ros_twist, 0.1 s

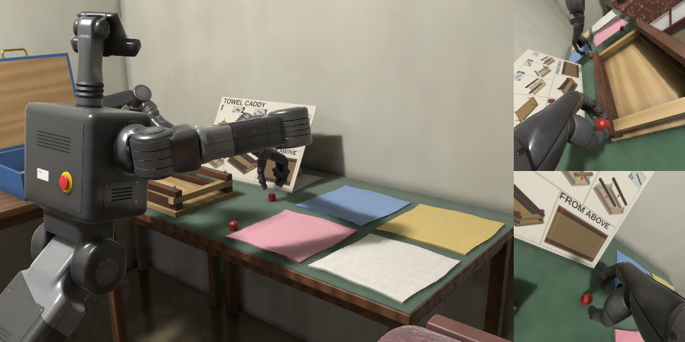R 593 -115 818, 0 0 -100, 97 -26 0, 39, tips 15 20 124, 24 74 125, 7 74 125, -10 40 66, -21 39 59. L 558 348 855, 0 0 -100, -17 99 0, 13, tips 16 -32 124, 25 -60 125, 6 -60 124, -10 -43 56, -22 -42 51. Base. Camera -674 -1133 1349, 73 62 -29, 64 -77 -3

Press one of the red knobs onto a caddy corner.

right_twist: {linear: {x: 0.000, y: 0.000, z: 0.000}, angular: {x: 0.00, y: 0.00, z: 0.00}}
right_gripper: {position: 0.040}
right_thumb: {thumb_x: 0.000, thumb_y: 0.000, thumb_z: 0.000}
right_index: {index_x: 0.000, index_y: 0.000, index_z: 0.000}
right_middle: {middle_x: 0.000, middle_y: 0.000, middle_z: 0.000}
right_ring: {ring_x: 0.000, ring_y: 0.000, ring_z: 0.000}
right_little: {little_x: 0.000, little_y: 0.000, little_z: 0.000}
left_twist: {linear: {x: 0.001, y: 0.002, z: 0.016}, angular: {x: 0.00, y: 0.00, z: 0.00}}
left_gripper: {position: 0.000}
left_thumb: {thumb_x: 0.000, thumb_y: 0.000, thumb_z: 0.000}
left_index: {index_x: 0.000, index_y: 0.000, index_z: 0.000}
left_middle: {middle_x: 0.000, middle_y: 0.000, middle_z: 0.000}
left_ring: {ring_x: 0.000, ring_y: 0.000, ring_z: 0.000}
left_little: {little_x: 0.000, little_y: 0.000, little_z: 0.000}
cmd_vel: {linear: {x: 0.000, y: 0.000}, angular: {z: 0.00}}
